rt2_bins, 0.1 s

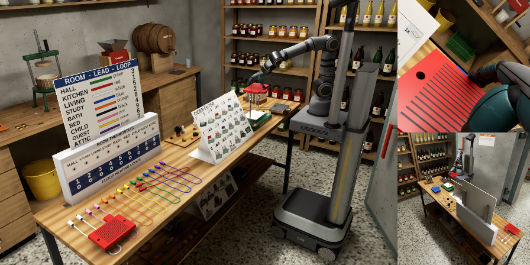R 387 232 265, 1 4 -100, 100 -2 1, 81, tips 12 -18 100, 18 93 103, 3 91 104. Base. Camera -408 1807 823, 56 -70 -44, -79 -61 -4

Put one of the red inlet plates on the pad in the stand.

0 128 128 128 128 128 128 0 128 128 128 128 128 128 128 128 128 128 116 128
